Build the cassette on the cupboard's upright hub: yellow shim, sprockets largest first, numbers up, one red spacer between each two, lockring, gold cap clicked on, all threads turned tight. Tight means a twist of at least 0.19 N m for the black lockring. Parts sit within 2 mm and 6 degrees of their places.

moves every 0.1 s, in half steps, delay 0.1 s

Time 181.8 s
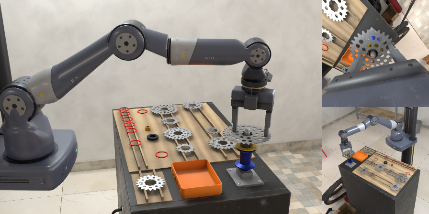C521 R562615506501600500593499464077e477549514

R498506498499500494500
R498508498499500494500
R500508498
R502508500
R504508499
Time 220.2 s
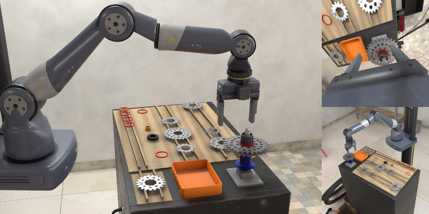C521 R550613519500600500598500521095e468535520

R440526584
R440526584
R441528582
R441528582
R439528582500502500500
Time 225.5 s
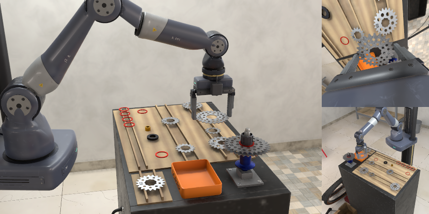C521 R541614533500600500599500517105e462528526

R556472415
R556476413
R554478415
R551480420
R538496438
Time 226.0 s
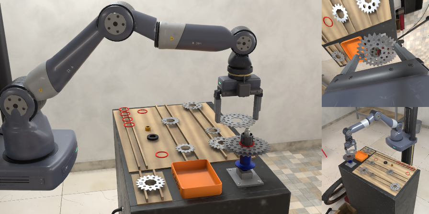C521 R555608512500600500599500517105e470537518

R524512461
R511520482
R501522494
R498518498
R498512500
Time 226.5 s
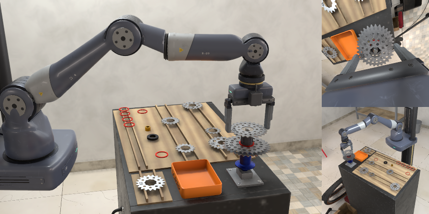C521 R559612505500600500599500517105e475546513

R498508500
hold
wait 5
R498500500
hold
R498500502
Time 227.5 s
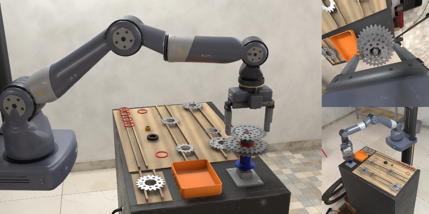C521 R559614505500600500599500517105e476546513

R498500502
R498502502
hold
R496504501
R496506499
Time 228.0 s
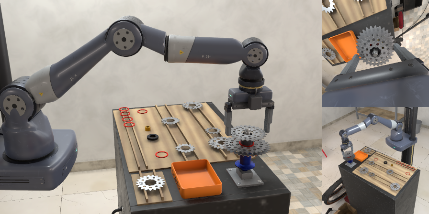C521 R560615506500600500599500517105e476547514

R498508498
R500510498
R498512500
R498508500
R498508500
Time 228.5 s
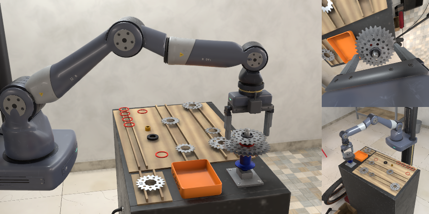C521 R560618506500600500599500517105e476547514

R498510500
R498510500
R498508498
R498508498
R498508500
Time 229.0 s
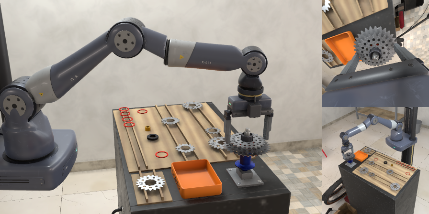C521 R560621506500600500599500517105e477548514

R498506500
hold
R498500500
hold
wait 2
R498498500502500500510
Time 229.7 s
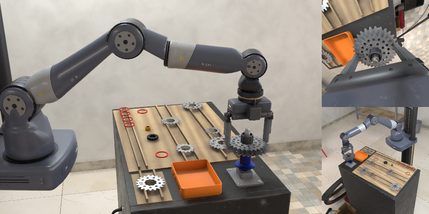C521 R560622506500600500599500517105e477548514

hold
hold
hold
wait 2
R498482498
R496464499
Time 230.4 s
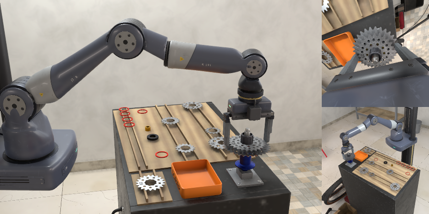C521 R560622506500600500599500517110e477548514

R494442503
R488432510500500500460
R468454528500500500460
R446484548500500500460
R430504563498500500460
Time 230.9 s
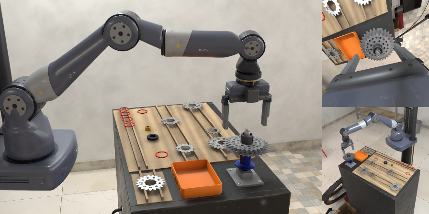C521 R556610509501600500599499517100e473541515

R423514571498500500465
R420518573500498500500
R420518573
R418518576
R420518573
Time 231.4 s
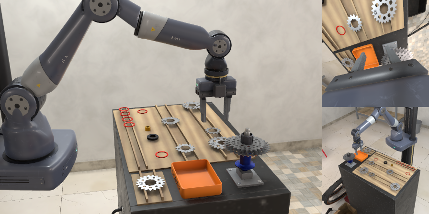C521 R534614530501600500598499518056e455523526

R422518573
R420518573
R420518573500498502500
R421518571
R421518571
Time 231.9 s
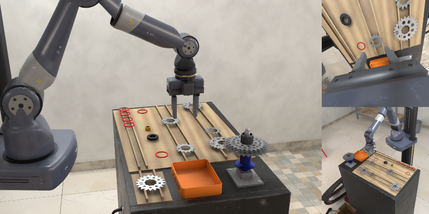C521 R514620551500600499598500519056e444516534

R420518573
R420518573
R421518571500498500500
R421518571
R421518571
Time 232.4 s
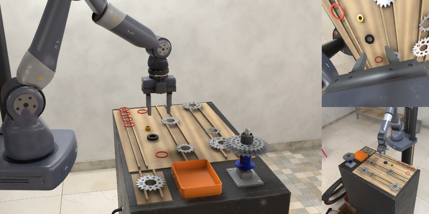C521 R492625571501600499598500520056e435513542

R420520573
R422520573
R423524569
R430532563
R447544546500498502500
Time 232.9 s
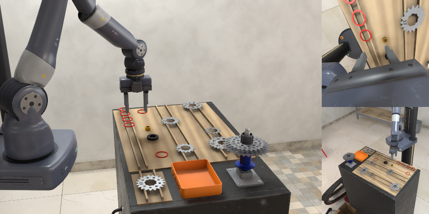C521 R474631589501600499598500520056e430513550

R472548525
R488538510
R496524501502500500500
R498514498
R500508498
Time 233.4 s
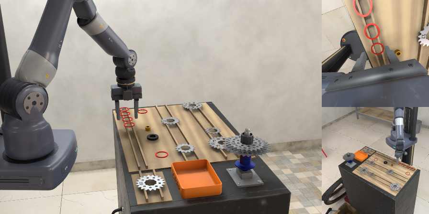C521 R466642597500600499598500520056e431517559

hold
hold
hold
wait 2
R506508497
R509516494
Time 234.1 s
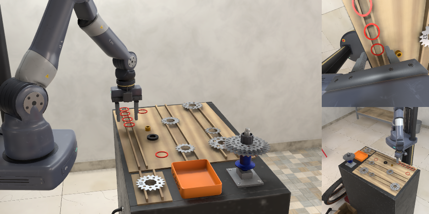C521 R466643597500600500598500521056e432518559

R507520495
R504518497
R502512498
hold
hold
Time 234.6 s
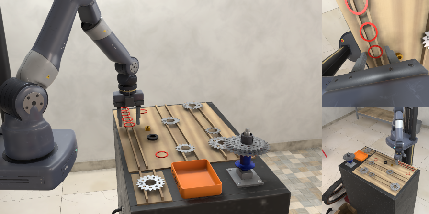C521 R468647596500600499598500521056e435520561

R498498498502500500475
hold
R500498498
hold
hold
hold
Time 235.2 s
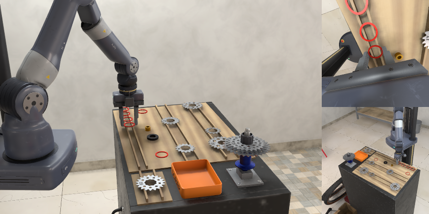C521 R468647596500600500598500521042e435520561

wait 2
R500482498
R503464495
R517444481
R534436465
R555446445
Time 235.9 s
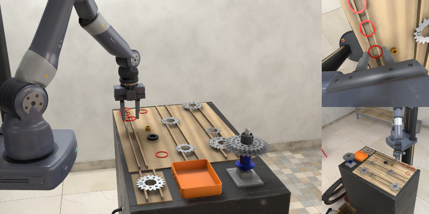C521 R471636592500600501598500521042e431515554

R569464431
R576474424
R578476423
R578476423
R578476425
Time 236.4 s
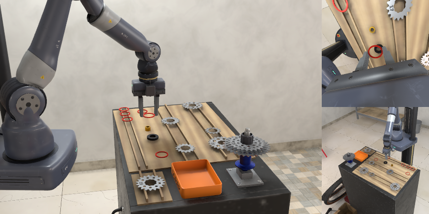C521 R491629573500600501598500521042e437514543

R578476423
R576476424
R576478424
R576478424
R576476426
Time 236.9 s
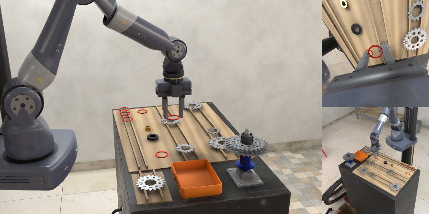C521 R512622552500600500598500521042e446517534

R576476426
R576476424
R576476424
R576476424
R576476426
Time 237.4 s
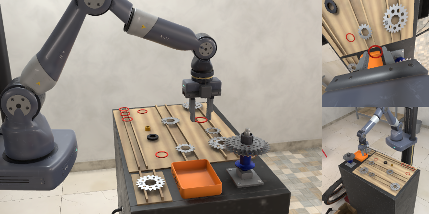C521 R533616531500600500598500521042e457524526

R576474426
R576472426
R574472426
R571474429
R557486441
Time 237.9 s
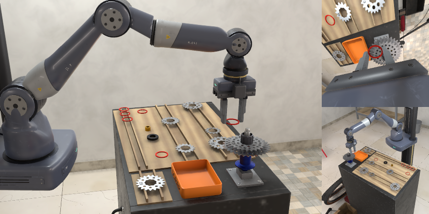C521 R554609511500600500598500521042e471539517

R541502458
R521514480
R505522493
R498520498
R498514500
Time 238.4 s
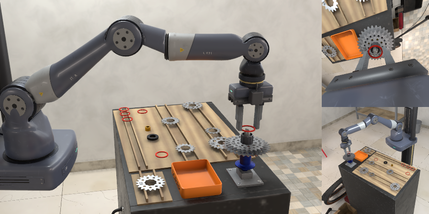C521 R559612506500600500598500520042e476547514

R498508500
R498504500
hold
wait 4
R498500498
R497502496
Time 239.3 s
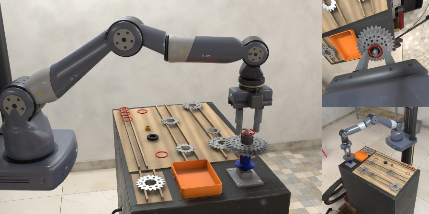C521 R560614506500600500598500520042e476547514

hold
R498502498
R498504500
R498508500
R496508499
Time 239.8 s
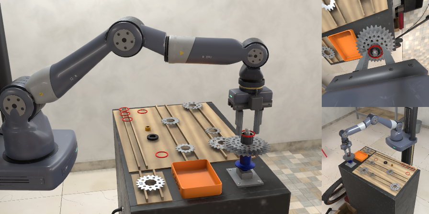C521 R560615505500600500598500520042e476547514

R496508499
R498508498
R498510498
R498510498
R498508498
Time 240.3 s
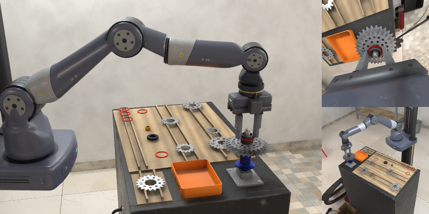C521 R559618505500600500598500520042e476548514

R498508498
R498508498
R498510498
R498510498
R498506498
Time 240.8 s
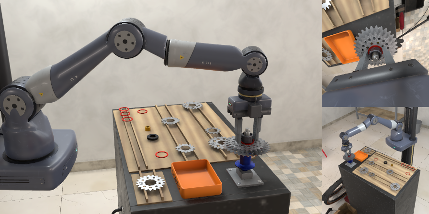C521 R559621505500600500598500520042e477548514

hold
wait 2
R498500498500498500514
hold
hold
R498498500
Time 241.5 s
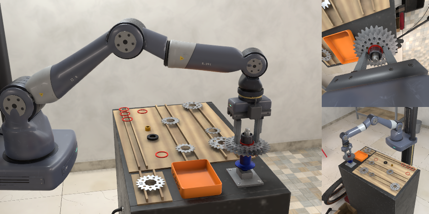C521 R559622505500600500598500521056e477548513

hold
hold
hold
R498482500
R498462500
R497442505
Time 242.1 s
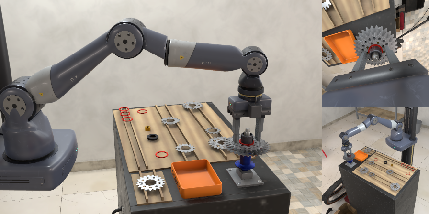C521 R560618505500600500598500521056e476547514

R495434517
R488454547
R481484575500502500500
R478502595
R477512602500500500540
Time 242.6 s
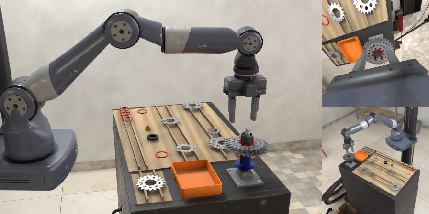C521 R557609518500600500598500521056e474542518

R475528600500500500540
R476540596500500500540
R479556589502500500540
R481568578502502500534
R482578570
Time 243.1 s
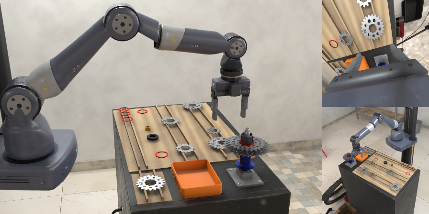C521 R552623546500600500598500520094e472541533

R484578558
R489576539
R493562519
R495542509
R496522501
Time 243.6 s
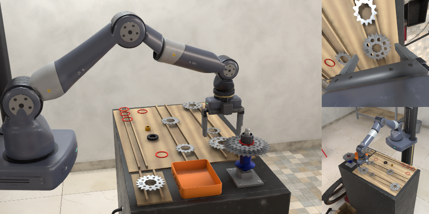C521 R550641556500600500598500520110e475547539

R498512498
R500506498
hold
hold
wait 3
R501506494
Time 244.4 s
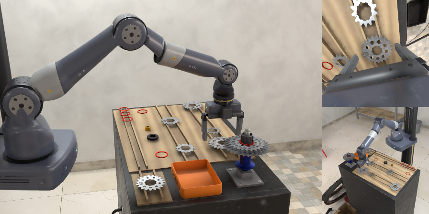C521 R550643556500600500598500520110e475548539

R504516489
R505520491
R501518496
hold
R498502498
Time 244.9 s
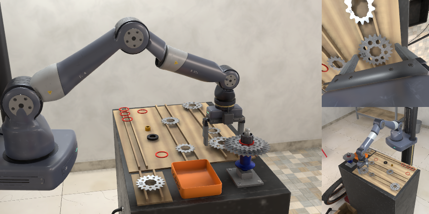C521 R551647554500600500598500520110e477551538

hold
R498498498500498500477
hold
hold
hold
hold
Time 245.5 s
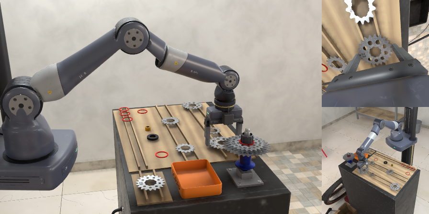C521 R551647554500600500598500521097e477551538

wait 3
R498484498
R500464498
R501440492
R503422481500502500500
R504412467
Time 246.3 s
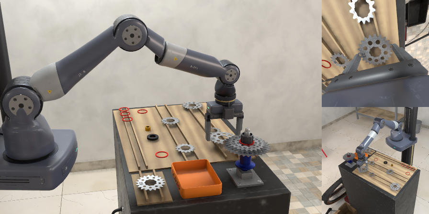C521 R551638553500600500598500520097e474546537

R506408454500502500500
R510412443
R511418435500502500500
R513430423
R515446412500502500500
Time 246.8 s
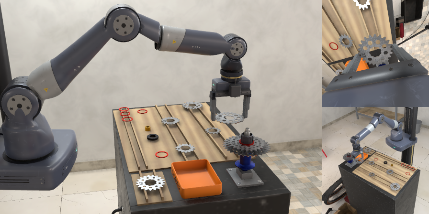C521 R553617541500600500598500519097e471540531

R517464403
R517478400
R517484400
R516488408
R510502433498502500500
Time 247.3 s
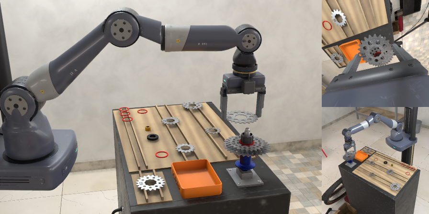C521 R558607513500600500598500518097e474544516

R505518459
R501524482
R499522494
R498518500
R498512500
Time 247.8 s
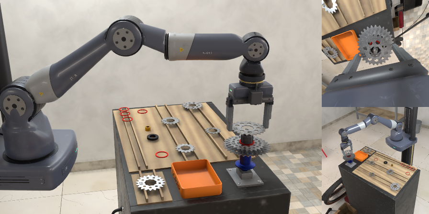C521 R559612505500600499599500517097e476547514

R498504500
R498502498
hold
hold
hold
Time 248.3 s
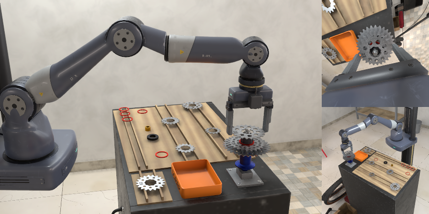C521 R559614505500600499599500517097e476547514

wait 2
R498498500
R498502500
R498504498502498500500
R498506498
R498508498
R498508500
R498508500
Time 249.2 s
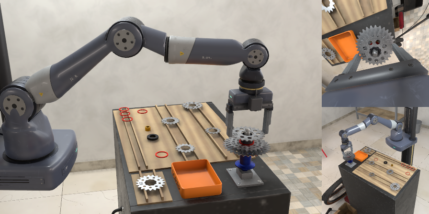C521 R560616505500600500598500518097e476547513

R498508500
R498508500
R498508500
R498508500
R498508500
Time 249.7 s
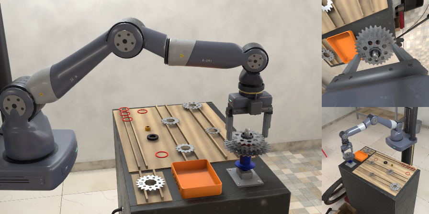C521 R560618505500600500598500518097e477548513

R496508501
R496508501
R498506500
hold
hold
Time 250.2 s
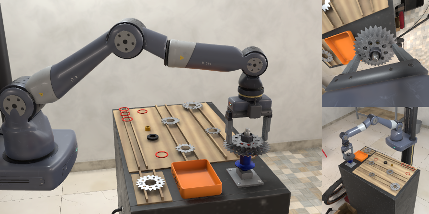C521 R560621505500600500598500518097e477548513

hold
R498498500500500500513
hold
hold
hold
hold
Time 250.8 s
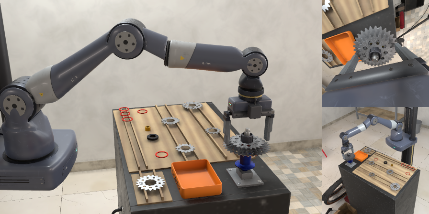C521 R560621505500600500598500518110e477549514

hold
R498482498
R496464501500500500460
R493444505500500500460
R484438513500500500460
R466458535500500500460
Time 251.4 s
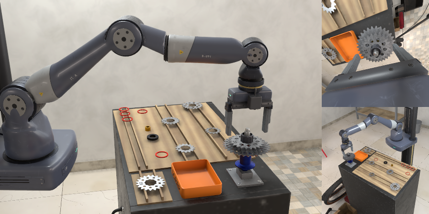C521 R559613506500600500598500518094e476547514

R445488555500500500466
R431506571
R426514574
R424516576
R425516578500498500500
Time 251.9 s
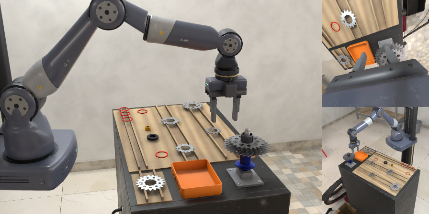C521 R541612525500600500598500518056e461528523

R426516576
R424518576
R422516577
R425516578
R426516576
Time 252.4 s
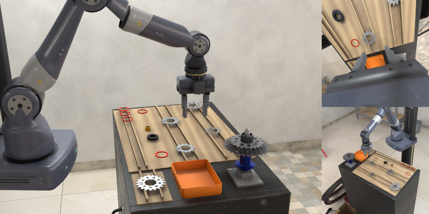C521 R521618547500600500598500519056e449519532

R424518576
R424516574500498500500
R426516576
R426516576
R426518576
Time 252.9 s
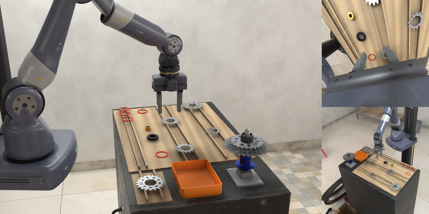C521 R502623569500600499598500519056e440515541

R424518576
R426518576
R424516576
R426516574
R426518574502498500500
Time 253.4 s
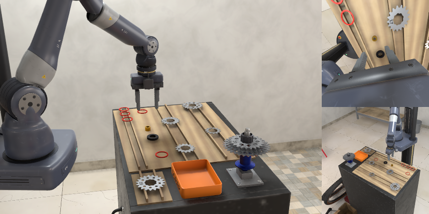C521 R482628590500600499598500520056e433514550

R426520576
R427524572
R433530567
R452540547
R472548527
